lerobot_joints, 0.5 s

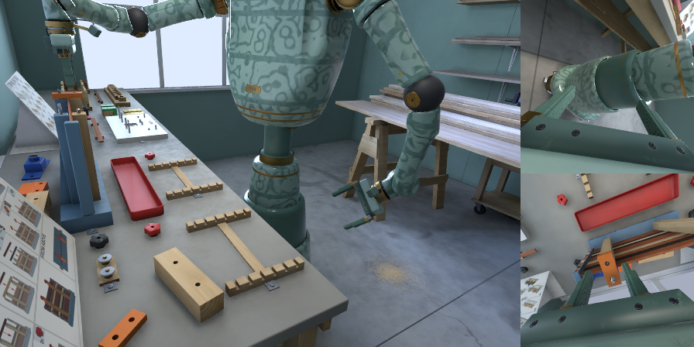R joints 62 47 -50 79 111 -127 -87, 512 -377 1120, 0 -1 -100, 43 90 -1, 52. L joints 1 46 -111 57 -112 -62 38, -7 277 738, 30 -72 -62, -45 -68 58, 110. Torso joints 500. Base. Camera 898 647 1258, -72 -58 -39, -64 77 4
{"right_j1.pos": 61.6, "right_j2.pos": 47.4, "right_j3.pos": -50.4, "right_j4.pos": 78.7, "right_j5.pos": 111.2, "right_j6.pos": -126.7, "right_j7.pos": -87.4, "right_grip.pos": 47, "left_j1.pos": 0.8, "left_j2.pos": 45.7, "left_j3.pos": -111.0, "left_j4.pos": 57.2, "left_j5.pos": -111.6, "left_j6.pos": -61.7, "left_j7.pos": 37.7, "left_grip.pos": 100, "t1.pos": 500.4, "forward.pos": 0.0, "left.pos": 0.0, "turn_left.pos": 0.0}

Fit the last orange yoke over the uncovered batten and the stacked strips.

{"right_j1.pos": 56.7, "right_j2.pos": 60.7, "right_j3.pos": -56.2, "right_j4.pos": 103.3, "right_j5.pos": 114.3, "right_j6.pos": -119.2, "right_j7.pos": -46.5, "right_grip.pos": 47, "left_j1.pos": 0.8, "left_j2.pos": 45.6, "left_j3.pos": -111.0, "left_j4.pos": 57.2, "left_j5.pos": -111.6, "left_j6.pos": -61.7, "left_j7.pos": 37.7, "left_grip.pos": 100, "t1.pos": 500.4, "forward.pos": 0.0, "left.pos": 0.0, "turn_left.pos": 0.0}
